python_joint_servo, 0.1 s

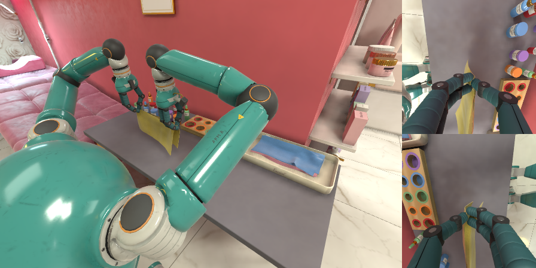R joints 146 46 -65 108 112 -103 -82, 409 3 163, 13 0 -99, -99 1 -13, 0, tips 0 -10 146, 12 3 146, -12 3 147. L joints 131 88 -52 124 -63 108 72, 410 228 165, 13 -1 -99, 99 -1 13, 0, tips 0 12 145, 12 0 146, -12 -1 145. Torso joints 251. Base. Camera 13 -424 503, 66 51 -55, 60 -80 -2
right.servo_j([2.547, 0.810, -1.133, 1.878, 1.951, -1.796, -1.429])
right.gripper.move(0.000)
right.move_thumb(0.000, -0.010, 0.146)
right.move_index(0.012, 0.003, 0.146)
right.move_middle(-0.012, 0.003, 0.147)
left.servo_j([2.291, 1.534, -0.906, 2.160, -1.092, 1.887, 1.259])
left.gripper.move(0.000)
left.move_thumb(0.000, 0.012, 0.145)
left.move_index(0.012, 0.000, 0.146)
left.move_middle(-0.012, -0.001, 0.145)
torso.move(0.251)
base.move(0.000, 0.000, 0.000)

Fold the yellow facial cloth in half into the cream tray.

right.servo_j([2.542, 0.888, -1.125, 1.922, 1.933, -1.808, -1.467])
right.move_thumb(0.000, 0.006, 0.139)
right.move_index(0.012, -0.006, 0.142)
right.move_middle(-0.012, -0.009, 0.141)
left.servo_j([2.346, 1.448, -0.947, 2.140, -1.129, 1.877, 1.319])
left.move_thumb(0.000, 0.000, 0.140)
left.move_index(0.012, 0.009, 0.141)
left.move_middle(-0.012, 0.006, 0.142)
